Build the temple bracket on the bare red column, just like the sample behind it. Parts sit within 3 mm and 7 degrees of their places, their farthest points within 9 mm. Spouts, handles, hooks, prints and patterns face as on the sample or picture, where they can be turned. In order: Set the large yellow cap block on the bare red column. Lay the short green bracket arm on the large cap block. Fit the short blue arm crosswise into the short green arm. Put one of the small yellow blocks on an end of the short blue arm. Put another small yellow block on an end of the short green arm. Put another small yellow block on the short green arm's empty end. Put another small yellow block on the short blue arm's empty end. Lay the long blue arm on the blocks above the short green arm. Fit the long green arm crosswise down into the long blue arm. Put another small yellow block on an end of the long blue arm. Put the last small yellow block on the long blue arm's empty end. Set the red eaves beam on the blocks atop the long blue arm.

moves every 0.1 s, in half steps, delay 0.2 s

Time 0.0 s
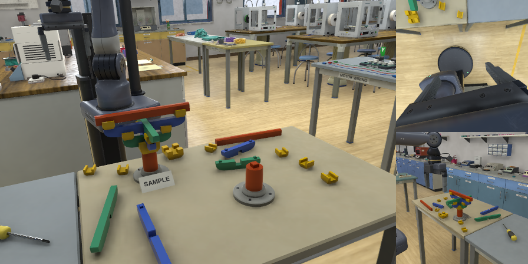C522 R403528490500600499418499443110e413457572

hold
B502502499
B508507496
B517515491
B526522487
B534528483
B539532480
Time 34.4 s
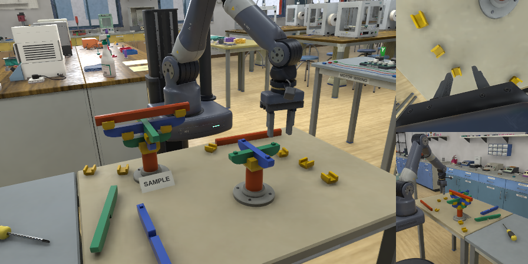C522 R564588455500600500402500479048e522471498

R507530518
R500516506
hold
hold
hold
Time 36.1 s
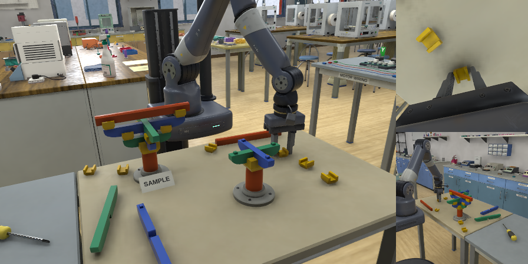C522 R566605459500600500402500480037e531478493

hold
hold
hold
R494482498
R489464493
R480446479500498498500
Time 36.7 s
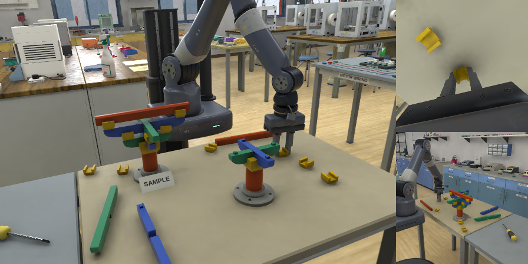C522 R566603459500600500402500480029e530477493

R470434466500494500500
R457428455500492500500
R448430448500492500500
R444432442500492500500
R444436440500490500500
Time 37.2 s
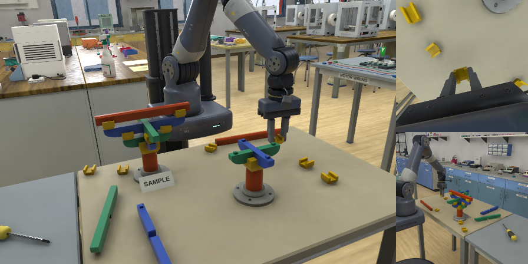C522 R556585448501600500403501474029e518470496

R439440436500490500500
R439448436498492502500
R437452432498492502500
R437460434500492500500
R441472438500492500500
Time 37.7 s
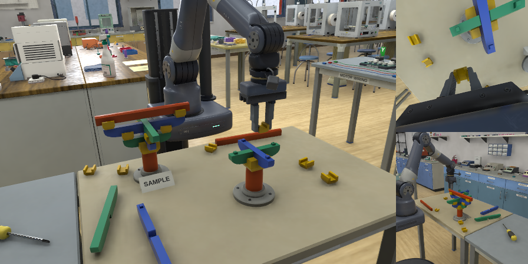C522 R540570431500600500406500466029e508467495

R450488447
R468504466
R483514483
R494512494
hold
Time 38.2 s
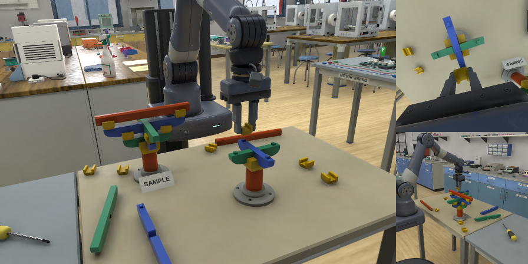C522 R530569421500600500407500463029e504470489

hold
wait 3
R498504502500498500500
R498508502
R498510502
R498510502
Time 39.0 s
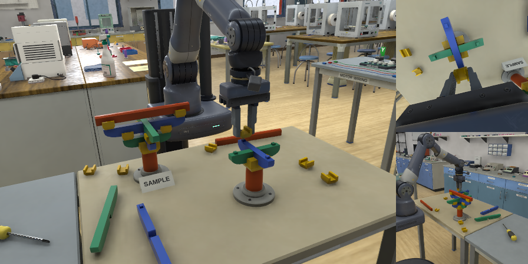C522 R530570420500600500407500463029e504470488

hold
R500502502
hold
hold
hold
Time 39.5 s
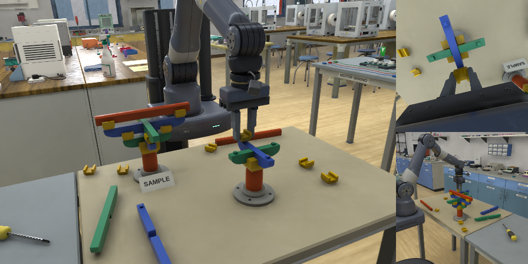C522 R530572421500600500407500463029e505470487

R498500500500500500513
hold
hold
R498498502
R498488504
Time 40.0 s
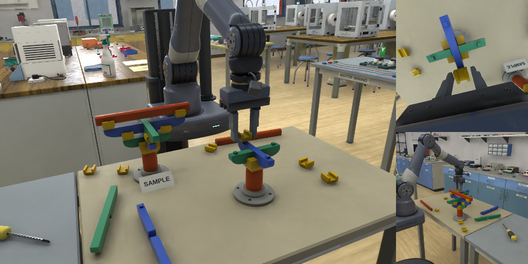C522 R530572420500600500407500463042e505471487

R498472504
R493464517500496498500
R485462539500492498500
R475472566500484500500
R468490588500476500500
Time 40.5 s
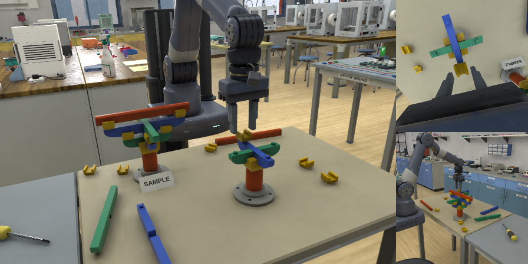C522 R528565426500600500409500459042e502467493

R463508601500470500500
R463524603500470500500
R465538597500470500500
R467548593502470500500
R468556586502470500500
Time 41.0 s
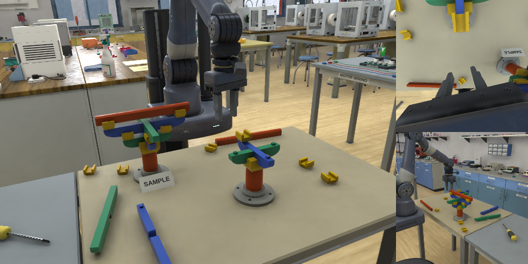C522 R519571452500600499424500436042e496459511

R470566580500470500500
R473574572500472500500
R478576560500478500500
R485566541502486500500
R492548523
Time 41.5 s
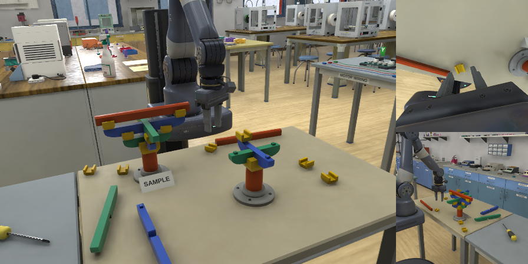C522 R512590471500600500441500419042e495459512

R497528508
R498510502
hold
hold
R500500500
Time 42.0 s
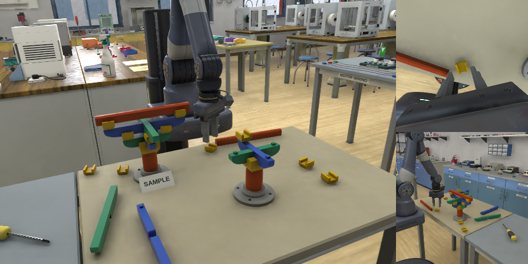C522 R511595473500600500442501418042e498461506

R500502500
R500514500
R500526500500500500497
R500536500
R498536500
R498526500
